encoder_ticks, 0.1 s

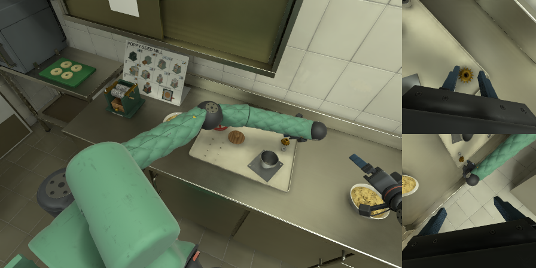R joints 101 100 -79 131 -88 49 -133, 603 -493 414, 80 34 -50, -6 87 49, 110. L joints 89 -15 -103 48 -115 90 110, 939 -274 80, 41 39 -83, 69 -72 0, 44. Torso joints 665. Base. Camera 35 -197 999, 55 28 -79, 51 -86 5
3202,3185,1154,3539,1044,2606,535,110,3060,1882,872,2598,740,3068,3296,44,665,0,0,2048

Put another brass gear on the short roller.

3202,3185,1154,3539,1044,2605,535,110,3057,1876,867,2589,735,3063,3291,44,665,0,0,2048
